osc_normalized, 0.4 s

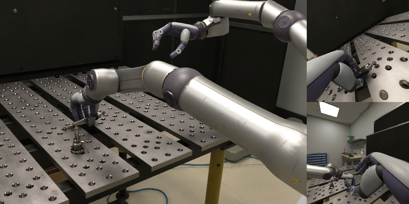R 679 -158 257, -3 77 -64, 78 42 47, 48, tips 17 20 137, 25 84 138, 6 83 138, -15 84 134. L 821 74 16, 18 -14 -97, -96 17 -20, 13, tips 17 -37 135, 24 -68 138, 5 -65 137, -13 -65 134. Camera 20 733 476, 58 -74 -35, -78 -63 4

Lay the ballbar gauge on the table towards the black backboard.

[0.000, 0.000, 0.000, 0.000, 0.000, 0.000, 0.10, 0.000, 0.000, 0.000, 0.000, 0.000, 0.000, 0.000, 0.000, 0.000, 0.000, 0.000, 0.000, 0.000, 0.000, 0.000, 0.000, 0.000, 0.000, 1.00, -0.006, 0.039, 0.027, 0.002, -0.008, 0.008, 0.000, 0.002, 0.008, 0.002, 0.003, 0.002]
